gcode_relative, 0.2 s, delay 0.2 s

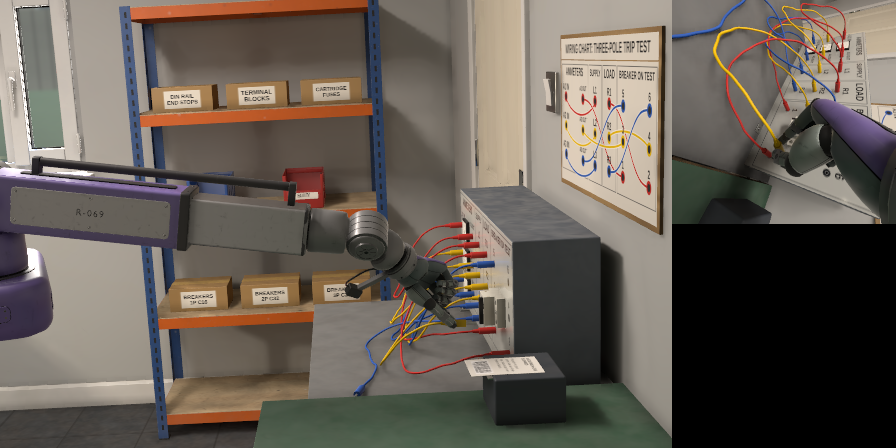R 805 -213 927, 50 -43 -75, 56 82 -9, 0, tips 15 36 122, 16 58 121, 7 33 70, -8 29 64, -17 31 57. Base. Camera 111 -1605 1391, 33 93 -18, 94 -34 -5

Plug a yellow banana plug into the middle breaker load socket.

G91 G1 X7.4 Y-2.7 Z-0.3 A0.2 B0.1 C3.4 S0.0
